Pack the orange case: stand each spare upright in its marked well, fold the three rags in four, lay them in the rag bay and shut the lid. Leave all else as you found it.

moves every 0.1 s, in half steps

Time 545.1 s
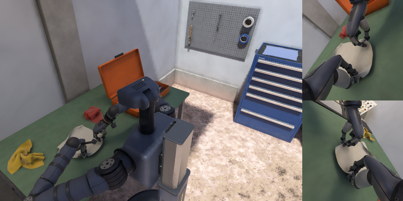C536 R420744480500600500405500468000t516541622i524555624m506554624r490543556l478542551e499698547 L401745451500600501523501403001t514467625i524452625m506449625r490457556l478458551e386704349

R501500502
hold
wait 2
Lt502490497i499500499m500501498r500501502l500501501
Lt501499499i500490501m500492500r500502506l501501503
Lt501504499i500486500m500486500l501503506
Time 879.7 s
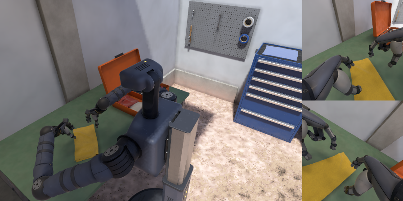C536 R406725496492599491424500565065t515507624i524587626m506587625r490540566l478539559e483670545 L380725475544585529545507411065t515493625i524413625m507413626r490460566l479461559e394695363

R474500462500490500500 L482500453500490500500 B500500475
R474500462500490500500 L482500453500490500500 B500500475
R474500462500490500500 L482500453500492500500 B500500475
R472500464500490500500 L480500455500492500500 B500500475
R472498464500492500500 L480500455500490500500 B500500475
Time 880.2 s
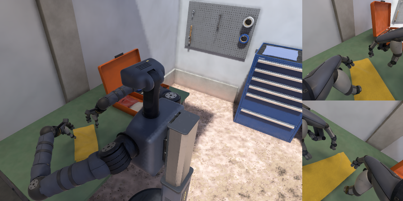C536 R406725496493599491424501565065t515507624i524587626m506587625r490540566l478539559e486671542 L380725475543585530545508411065t515493625i524413625m507413626r490460566l479461559e391694362

R475500464500492500500e470498480 L482500453500490500500 B500500475
R475500464500490500500e470492480 L482500453500490500500 B500500475
R475500464500490503500 L482500453500492500500 B500500475
R473498465500490503500 L480500455500492500500 B500500476
R475500464500490500500 L483500455499490498500 B500500477
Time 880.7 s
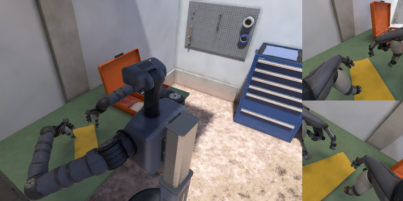C536 R406725497492599491424500565065t515507624i524587626m506587625r490540566l478539559e490671539 L380725475543585529545508411065t515493625i524413625m507413626r490460566l479461559e388692362

R474500462500490500500 L483500455499490498500 B500500477
R475500464500490500500 L481500456500490500500 B500500478
R476498468500492500500 L483500458500492500500 B500500478
R477500467500492500500 L484498459500492500500 B500500479
R477500467500492500500 L484500459500492500500 B500500480
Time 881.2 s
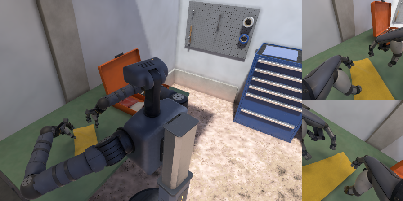C536 R406725496493599491424501565065t515507624i524587626m506587625r490540566l478539559e492671536 L380725475543585530545508411065t515493625i524413625m507413626r490460566l479461559e386688361

R478500469500492500500e477496483 L485500461500492500500e508476461 B500500481
R478500471500492500500e478494484 L485500461500492500500 B500500482
R478500471501492502500 L486500465500492500500 B500500483
R479498473500492503500 L487500467500494500500 B500500484
R482498473498494501500 L487500470500494500500 B500500485
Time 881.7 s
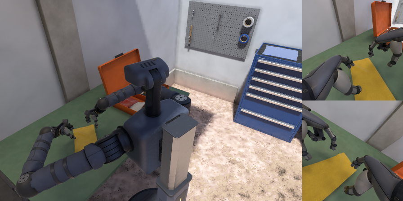C536 R405725495492599491423500564065t515507624i524587626m506587625r490540566l478539559e493671532 L379726474543585530546508411065t515493625i524413625m507413626r490460566l479461559e385683359

R485500477500494500500 L487500470500494500500 B500500486
R486500478500494500500 L488500471500494500500 B500500487
R486500478500494500500 L489500473500494500500 B500500488
R485500481500494500500 L492498476500494500500 B500500489
R487500483 L493500478 B500500491
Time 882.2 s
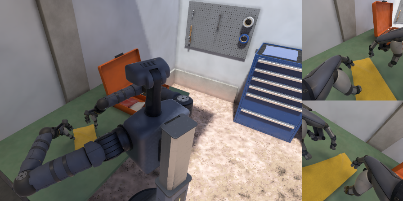C536 R405725495493599491423500564065t515507624i524587626m506587625r490540566l478539559e494672530 L379725473543585531547508412065t515493625i524413625m507413626r490460566l479461559e384679359

R489500483500496500500 L493500480499496498500 B500500492
R491500485500496500500 L493500480 B500500493
R491500489 L493498485500496500500 B500500494
R493500490500498500500e494496495 L496500488 B500500496
R494498492500498500500e495490496 L497500490
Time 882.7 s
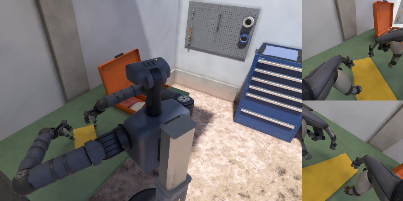C536 R404725493493599491423501563065t515507624i524587626m506587625r490540566l478539559e494672528 L378725472543585531547508412065t515493625i524413625m507413626r490460566l479461559e384676358

R494498492500498500500e494496495 L497500490500498500500
R495500494500498500500e499502498 L497500492
Re500498500 L499500496
R499500498 L499500498
hold
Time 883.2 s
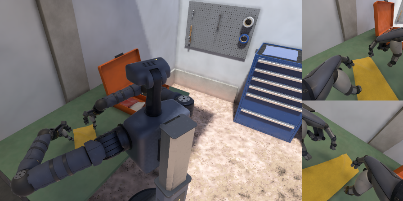C536 R403725492493599490422501562065t515507624i524587626m506587625r490540566l478539559e493671527 L378725470542585531548508413065t515493625i524413625m507413626r490460566l479461559e385675356

hold
hold
R500504497500504500500 L502504503500502500500
R502510496500506500500 L504508505500506500500
R502518493502512499500 L506516508500508500500
R501522489503516500500 L506522511500512500500
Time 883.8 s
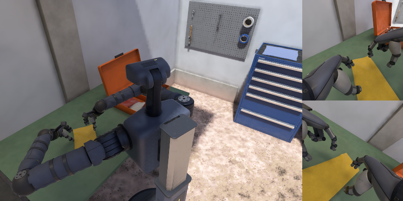C536 R403727492493599491425501566065t515507624i524587626m506587625r490540566l478539559e492672526 L378727471543585530545508411065t515493625i524413625m507413626r490460566l479461559e385676358

R502530483503520500500e480530477 L509528515502516499500
R502534483503524500500e482548473 L511532517502518499500
R502536483503526500500e484560469 L512536519500518500500
R503538485504524499500e484556467 L512536519500518500500
R503542485504522499500e486546468 L509538515500516500500
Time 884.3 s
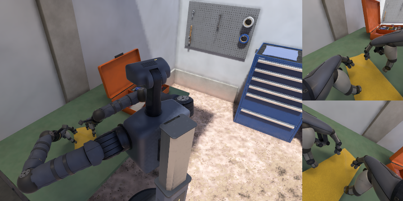C536 R404736487492600495441499580065t515507624i524587626m506587625r490540566l478539559e487684519 L381736475548585523530508405065t515493625i524413625m507413626r490460566l479461559e383684365

R503540488503518500500e491544472 L507540512500512500500
R501538492503510500500e500546477 L506538508500508500500
R500536497501506502500 L504534505500504500500
R502528499 L501526502
R502518499 L500518500
